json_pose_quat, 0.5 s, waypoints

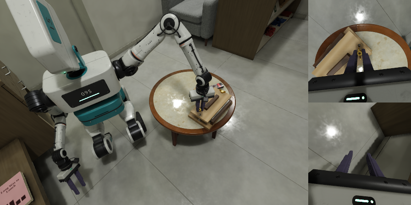R 333 -322 322, 57 0 -82, 71 -49 50, 50. L 312 547 535, 0 0 -100, -29 -96 0, 17. Base. Camera 785 149 1364, -62 16 -77, 41 90 -14
{"right": {"position": [0.333, -0.322, 0.322], "rotation": [0.152, 0.824, 0.480, 0.260], "gripper": 0.050}, "left": {"position": [0.312, 0.547, 0.535], "rotation": [0.001, -0.990, 0.144, 0.001], "gripper": 0.017}, "base": [0.000, 0.000, 0.000]}

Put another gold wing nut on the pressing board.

{"right": {"position": [0.333, -0.323, 0.322]}, "left": {"position": [0.316, 0.545, 0.533], "rotation": [0.000, -0.992, 0.125, -0.001], "gripper": 0.000}}
